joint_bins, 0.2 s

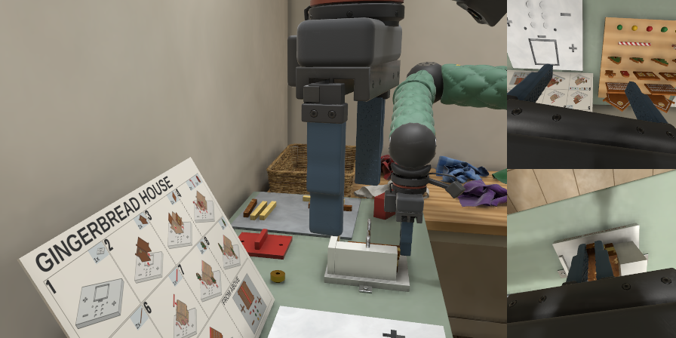R joints 92 26 -100 124 -94 81 -93, 547 48 56, 0 0 -100, -19 98 0, 12. L joints 29 105 -12 114 109 -100 21, 519 631 347, 0 0 -100, 0 100 0, 110. Torso joints 623. Base. Camera 436 969 453, 42 -87 -25, -90 -43 -2

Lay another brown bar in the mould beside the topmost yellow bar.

128 128 128 127 128 128 127 25 128 128 128 128 128 128 128 255 128 128 128 128
